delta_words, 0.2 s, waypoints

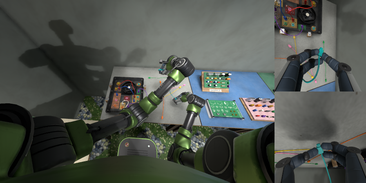R 336 765 389, -43 85 30, -68 -9 -73, 8, tips 0 -13 129, 12 10 130, -12 13 131. L 178 515 500, -28 88 39, 13 -37 92, 0, tips 0 10 147, 12 -11 144, -12 1 138. Base. Camera 802, 0 85 52, 100 0 0

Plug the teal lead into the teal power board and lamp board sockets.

R left 2 down 24 tipleft 2 close 8t500505498i500495498m500493496 L right 4 up 22 near 2 cw 1 tipleft 1t500479491i500524487m500504498 B500499500
